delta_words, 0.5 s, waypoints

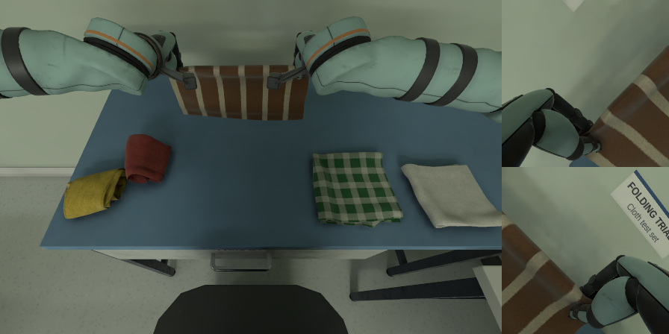R 99 301 415, 1 93 37, 1 -37 93, 0, tips 11 28 105, 18 40 105, 4 41 106. L -151 302 417, 0 92 38, 0 38 -92, 0, tips 11 -29 105, 18 -39 105, 3 -40 106. Base. Head 0 48. Camera 1297, 0 86 52, 100 0 0

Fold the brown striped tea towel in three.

R down 37 away 2t505532485i497480489m500489493 L down 36 away 3 tipaway 0t505467484i497519489m502511493 B500500500 E500499
